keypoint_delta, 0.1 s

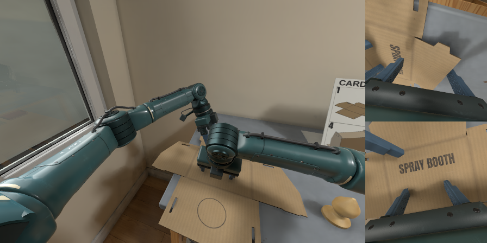R 112 382 316, 14 92 38, 94 0 -34, 80. L 126 369 462, 37 90 -25, 37 10 92, 100. Base. Camera 400, 0 52 86, 100 0 0

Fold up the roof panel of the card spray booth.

R501510501496502500504501496 L494484487501500501502500501 B500500500
